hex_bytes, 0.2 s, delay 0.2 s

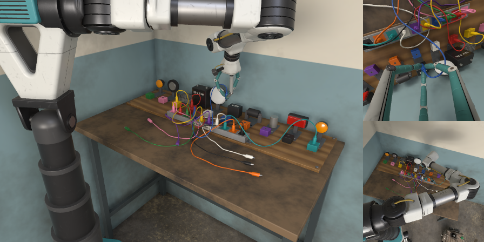R 192 462 1144, 2 92 38, -8 -38 92, 6, tips 0 -11 198, 7 5 198, -8 5 198. Base. Camera 608, -1 46 89, 100 1 0

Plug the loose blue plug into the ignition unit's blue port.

7FB7F980A800800800D8F800800800800800800800800800800800800
